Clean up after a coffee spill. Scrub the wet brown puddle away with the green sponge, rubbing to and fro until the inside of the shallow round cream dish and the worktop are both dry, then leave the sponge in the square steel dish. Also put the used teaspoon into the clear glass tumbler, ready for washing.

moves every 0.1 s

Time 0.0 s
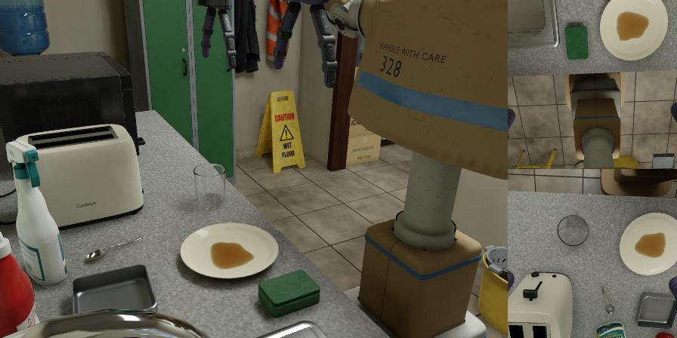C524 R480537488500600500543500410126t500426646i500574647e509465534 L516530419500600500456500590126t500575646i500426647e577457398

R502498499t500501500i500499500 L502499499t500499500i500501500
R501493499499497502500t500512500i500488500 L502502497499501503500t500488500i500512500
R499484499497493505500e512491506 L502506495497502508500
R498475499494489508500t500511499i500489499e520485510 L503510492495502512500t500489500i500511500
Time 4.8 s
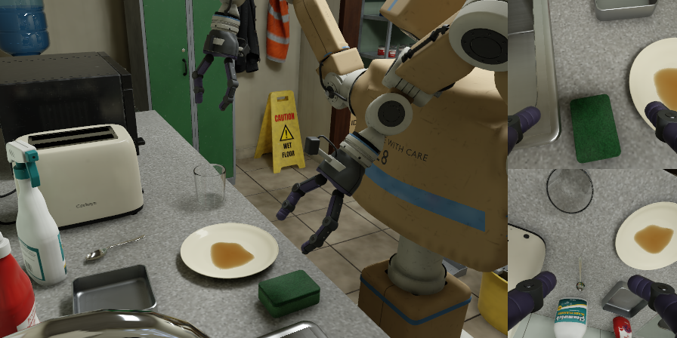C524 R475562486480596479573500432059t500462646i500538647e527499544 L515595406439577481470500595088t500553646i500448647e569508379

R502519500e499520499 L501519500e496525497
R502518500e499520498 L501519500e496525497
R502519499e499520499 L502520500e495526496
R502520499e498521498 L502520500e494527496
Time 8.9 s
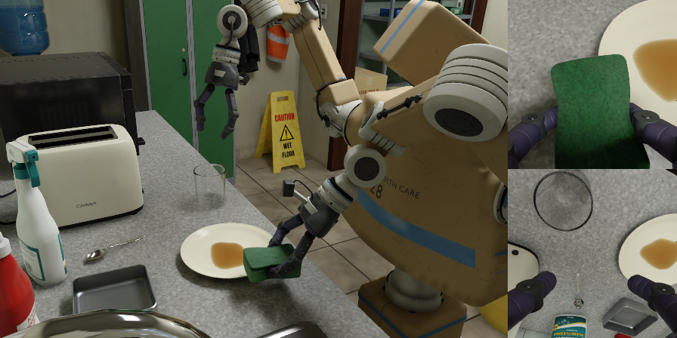C524 R475577486480596479573500432059t500462646i500538647e528517544 L506616416436577494492501600043t500531646i500471647e564530379

L477500528501517501500
L477500528501517501500t500494499e491512498
L476500529501517501500
L477500528500517501500
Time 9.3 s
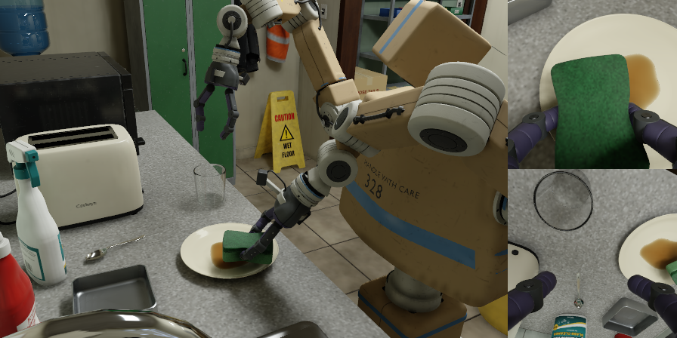C524 R475577486480596479573500432059t500462646i500538647e528517544 L495616429436576511517500599041t500530646i500472647e560535379

L479501526500516500500
L485503520501513500500
L491504512501510501500
L497503505501506501500
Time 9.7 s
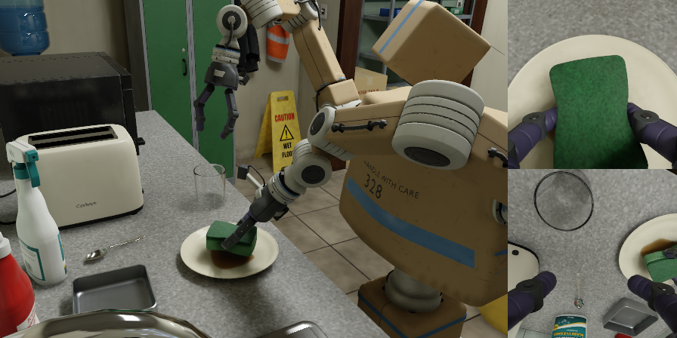C524 R475577486480596479573500432059t500462646i500538647e528517544 L488618439440577523536501593041t500530646i500472647e556541380

hold
hold
hold
L501502500
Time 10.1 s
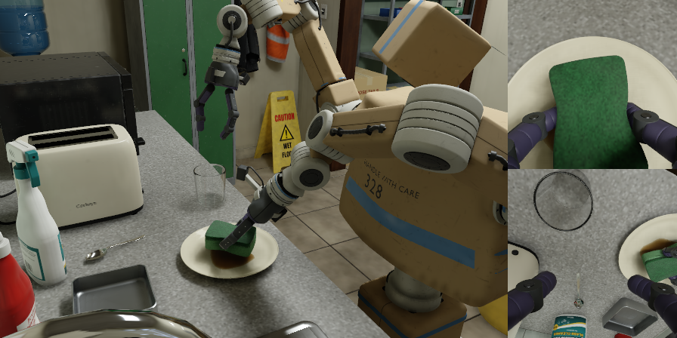C524 R475577486480596479573500432059t500462646i500538647e528517544 L487618439440576524538500593041t500530646i500472647e556541379

L501507500
L501510500
L501510499
L498508494500500500500
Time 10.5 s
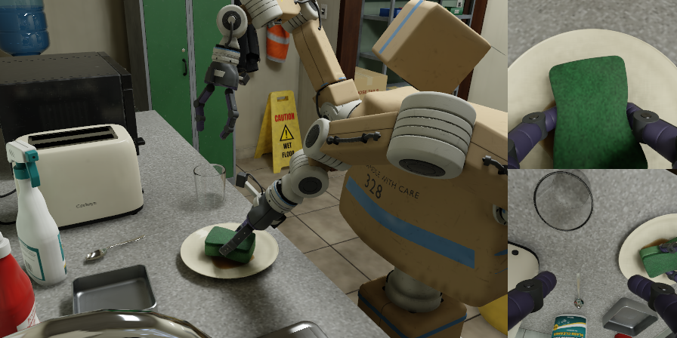C524 R475577486480596479573500432059t500462646i500538647e528517544 L487622439440576525538500593041t500530646i500472647e554544379

L493505487
L490501481
L490501479t500494499
L493500487i500509498
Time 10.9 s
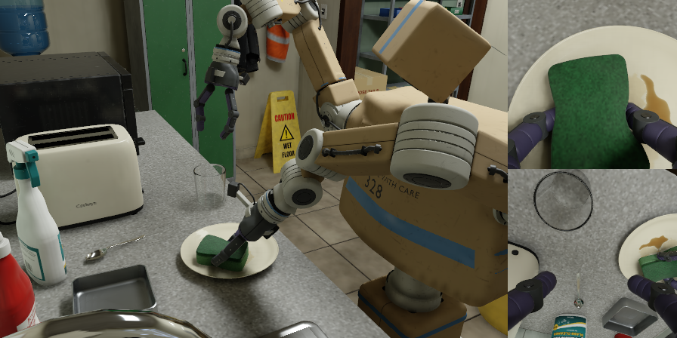C524 R475577486480596479573500432059t500462646i500538647e528517544 L483624432440576525538500593040t500530646i500473647e554546374

L500499505
L506499521
L510499532
L511500532t500494499i500509498
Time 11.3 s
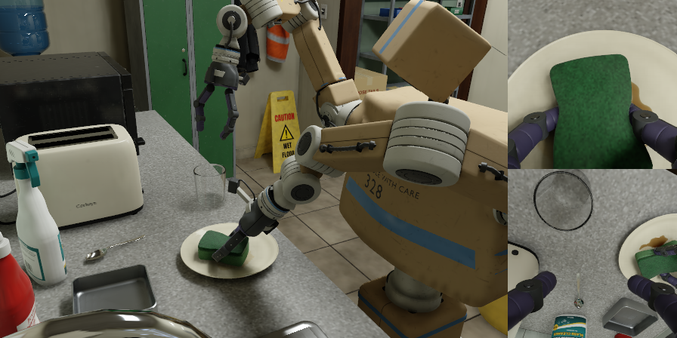C524 R475577486480596479573500432059t500462646i500538647e528517544 L484624439440576524538500593040t500529646i500473647e553546380

L509499526
hold
L499500495
L493500480
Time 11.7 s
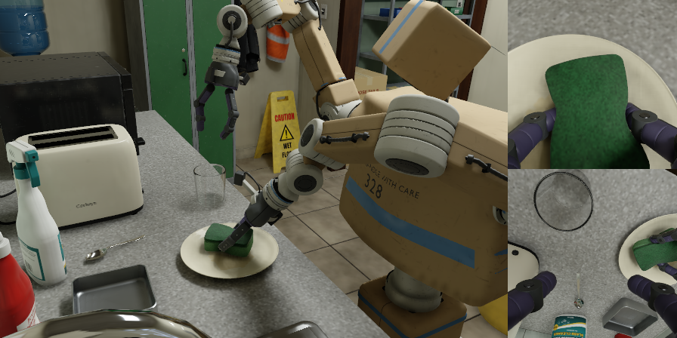C524 R475577486480596479573500432059t500462646i500538647e528517544 L486624445440576524538500593039t500529646i500473647e552546385

L489500469
L489500468
L492500473
hold
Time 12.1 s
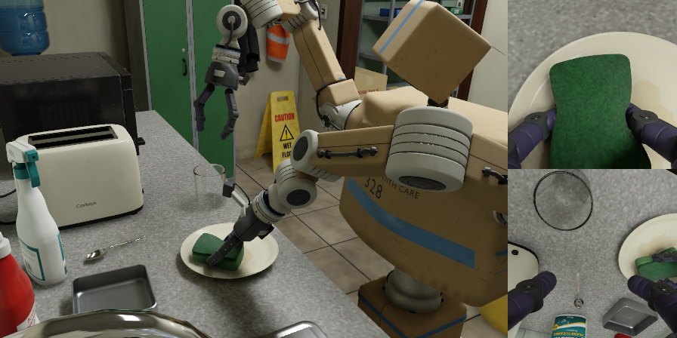C524 R475577486480596479573500432059t500462646i500538647e528517544 L481624433440576525538500592038t500529646i500474646e553547376

L503499504
L508500519t500494499
L513500531
L514500532
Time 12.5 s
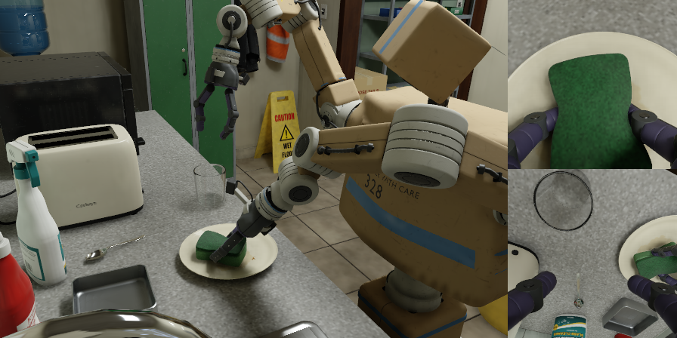C524 R475577486480596479573500432059t500462646i500538647e528517544 L483624439440576524538500593039t500529646i500473647e552547380

L513499527
L508500513
L503500495
L499500478
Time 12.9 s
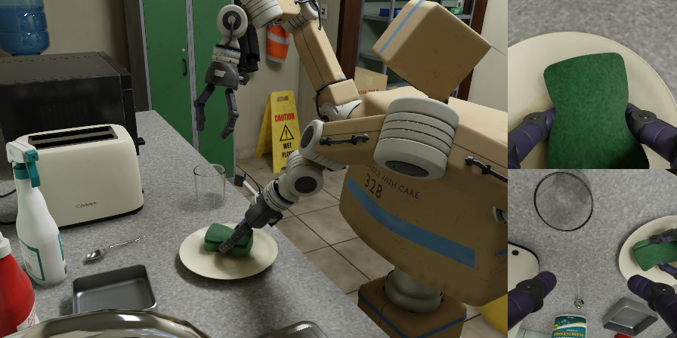C524 R475577486480596479573500432059t500462646i500538647e528517544 L486624445440576524538500593039t500529646i500473647e552546384

L496500467
L496500465i500509498
L497500471
L502500485
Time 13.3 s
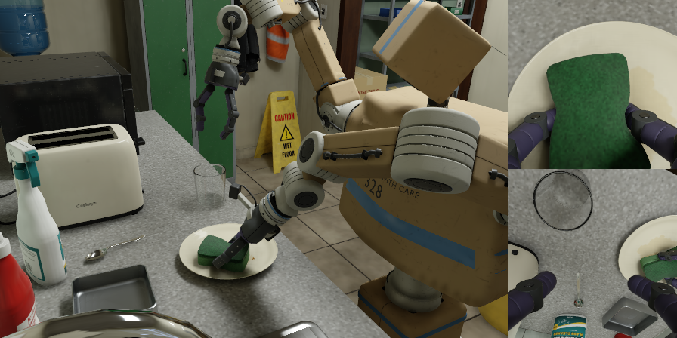C524 R475577486480596479573500432059t500462646i500538647e528517544 L484624431440576525538500592038t500529646i500474646e554547373

L509500502
L515500517
L521500527
L523500529
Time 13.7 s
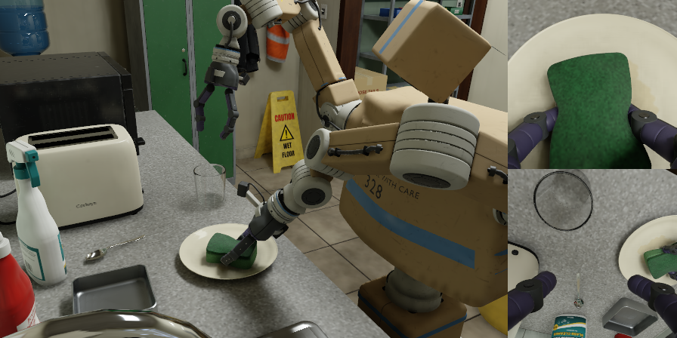C524 R475577486480596479573500432059t500462646i500538647e528517544 L489625437440576525538500593038t500528646i500473647e554545376

L520500524
hold
L502500495
L495500480
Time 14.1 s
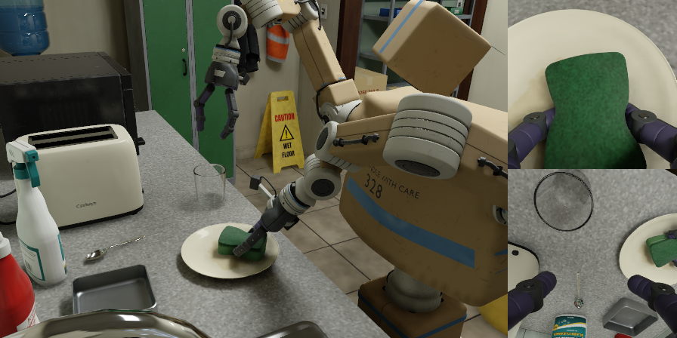C524 R475577486480596479573500432059t500462646i500538647e528517544 L493625442440576524538500593038t500528646i500473647e554544380

L490500469
L489500467
L491500474
L496500486
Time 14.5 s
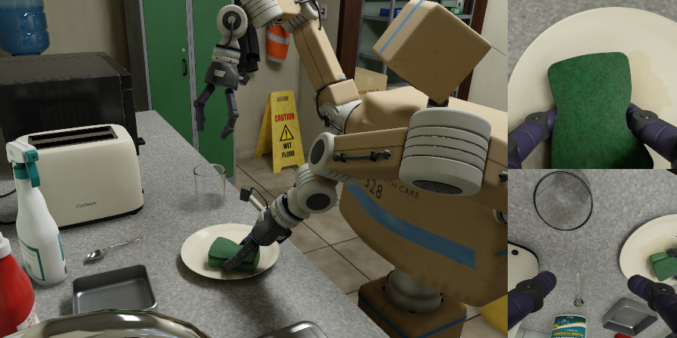C524 R475577486480596479573500432059t500462646i500538647e528517544 L489625430440576525538500592038t500529646i500475646e556546370

L503500504
L509500519
L513499530
L514500532
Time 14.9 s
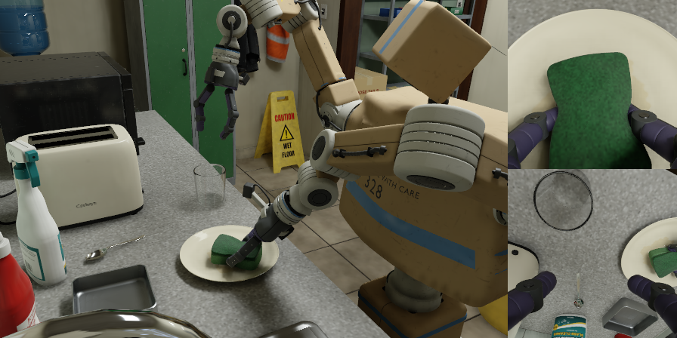C524 R475577486480596479573500432059t500462646i500538647e528517544 L491625436440576524538500593038t500528646i500474647e554545375

L512500527
L506500514t500495499
L497500497
L488500483
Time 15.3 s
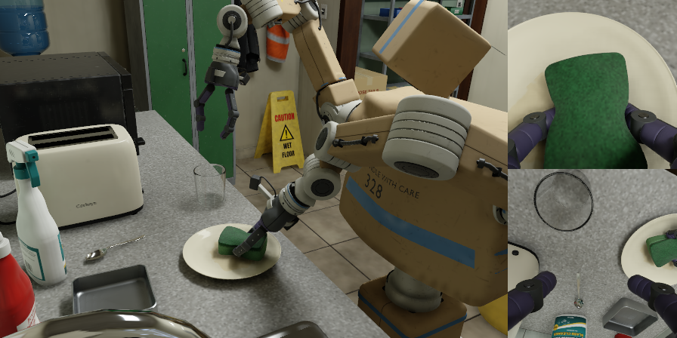C524 R475577486480596479573500432059t500462646i500538647e528517544 L493625442440576524538500593038t500528646i500473647e553545380

L480500473
L479500471
L484500476
L491500488
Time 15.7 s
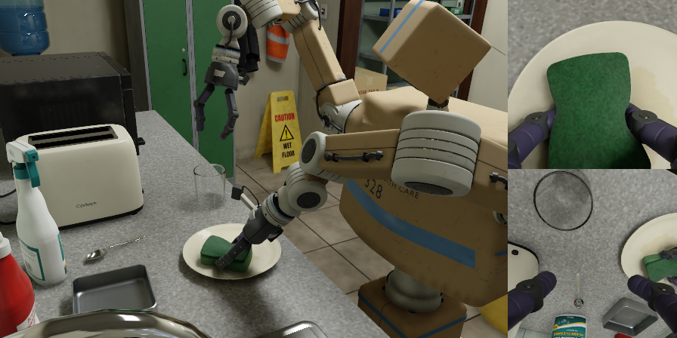C524 R475577486480596479573500432059t500462646i500538647e528517544 L485625431440576525538500592038t500529646i500475646e554547372

L500499504
L508500519e497497517
L513500531
L514500533
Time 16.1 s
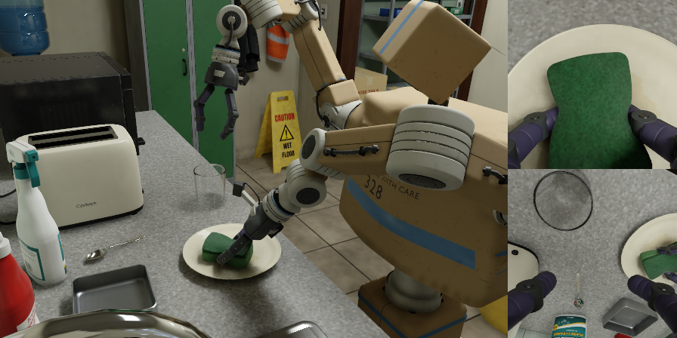C524 R475577486480596479573500432059t500462646i500538647e528517544 L486625438440576524538500593038t500528646i500473646e553546378

L512499527
L509500518
L505500508
hold
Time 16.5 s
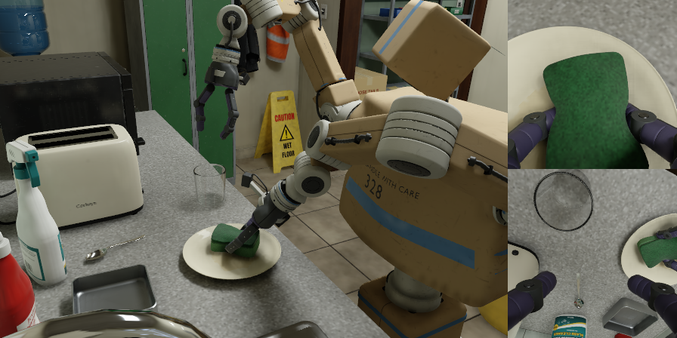C524 R475577486480596479573500432059t500462646i500538647e528517544 L490625446440576524538500593038t500528646i500473647e553546384

hold
hold
L501490500
L499481498
